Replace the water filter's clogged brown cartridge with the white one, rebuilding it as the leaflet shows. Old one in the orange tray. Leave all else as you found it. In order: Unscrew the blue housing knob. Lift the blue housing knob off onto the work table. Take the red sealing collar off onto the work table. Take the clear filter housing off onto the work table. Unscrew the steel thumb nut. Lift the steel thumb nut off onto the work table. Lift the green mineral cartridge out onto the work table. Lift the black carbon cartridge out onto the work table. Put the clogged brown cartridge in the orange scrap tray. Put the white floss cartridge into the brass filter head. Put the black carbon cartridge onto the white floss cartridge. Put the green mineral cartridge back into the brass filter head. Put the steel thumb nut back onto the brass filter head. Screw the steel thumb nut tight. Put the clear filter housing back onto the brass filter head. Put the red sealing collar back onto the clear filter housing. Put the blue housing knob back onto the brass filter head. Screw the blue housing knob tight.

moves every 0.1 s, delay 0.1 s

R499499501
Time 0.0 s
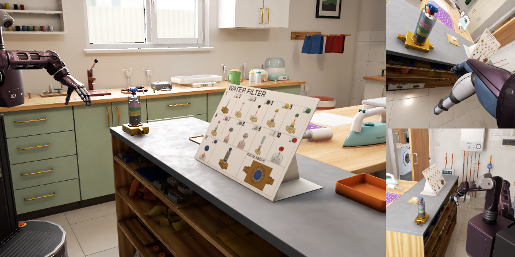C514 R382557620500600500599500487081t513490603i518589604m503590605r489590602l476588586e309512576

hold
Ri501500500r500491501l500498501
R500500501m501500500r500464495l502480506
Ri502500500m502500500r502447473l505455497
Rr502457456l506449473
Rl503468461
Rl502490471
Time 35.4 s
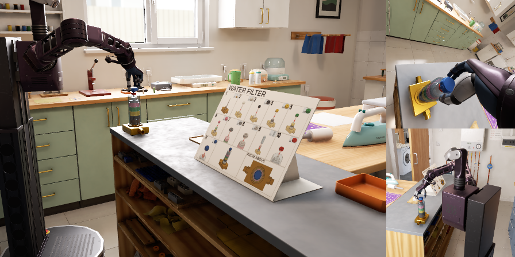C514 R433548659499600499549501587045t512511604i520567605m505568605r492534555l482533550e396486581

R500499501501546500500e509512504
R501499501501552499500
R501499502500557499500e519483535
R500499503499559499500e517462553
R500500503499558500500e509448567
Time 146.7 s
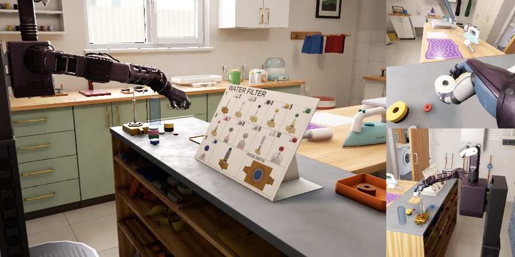C514 R482561634504582557600499495040t512512605i520566605m505563605r492534548l482535543e421517553

R452475525500488501500
R452474525500488501500
R452474525500489500500
R452474526500488500500e504490504
R452475525500488500500e506489508
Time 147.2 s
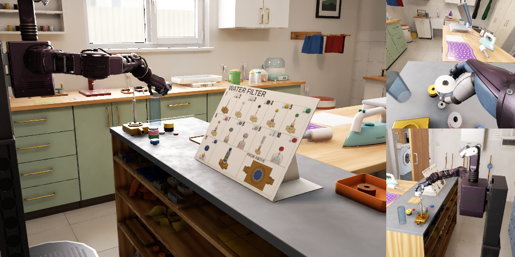C514 R458548646493582556599499514040t512512605i520566605m505563605r492535547l482535543e421513553

R452476525500489501500e507490511
R453481525500489501500e509492514
R461492520500491501500
R475507513500494500500
R487513507500497500500
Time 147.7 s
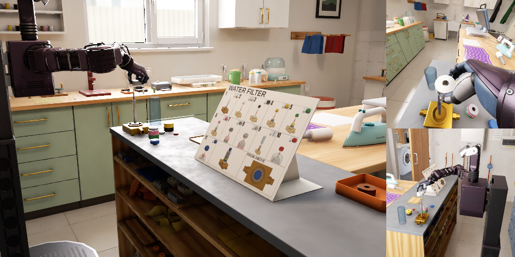C514 R436540658482582554595500531040t512512605i520566605m505563605r492535547l482535543e425510559

hold
hold
hold
R500502499
R501505498
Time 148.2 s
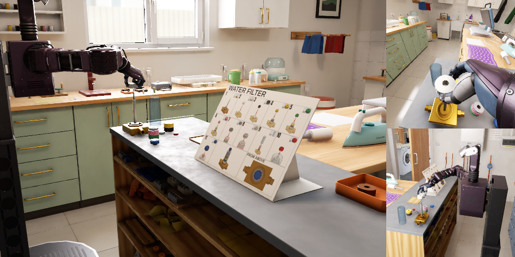C514 R434543658482582554594500533040t512512605i520566605m505563605r492535547l482535543e426511559

R501508499
R500511500
R499517501
R499523501
R499526501
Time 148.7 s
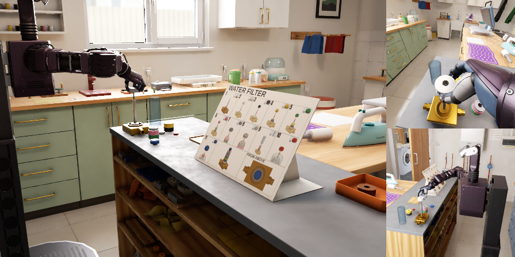C514 R435551658481582554594500533040t512512605i520566605m505563605r492535547l482535543e425515559

R499527500
R499527501
R499527501
R499527501e499511501
R499528501e499511500
